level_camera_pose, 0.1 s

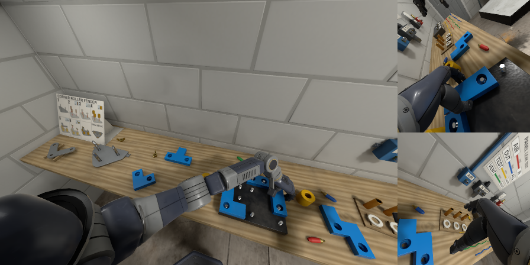R 649 485 117, 30 94 15, 68 -32 66, 96, tips 15 -12 123, 21 106 124, 4 106 125, -13 107 122, -28 104 102. L 369 634 267, 3 100 2, -96 2 29, 48, tips 15 -15 124, 24 -78 125, 6 -78 126, -10 -43 56, -22 -42 51. Base. Head 17 42. Camera 686, 0 67 75, 100 0 0
R662621279530594515568468566096t500500500i500500500m500500500r500500500l500500500 L592659317503600502404502529048t500500500i500500500m500500500r500500500l500500500 B500500500 E500500

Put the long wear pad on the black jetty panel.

L592659317503600502404502529051t500502500i500498500m500498500
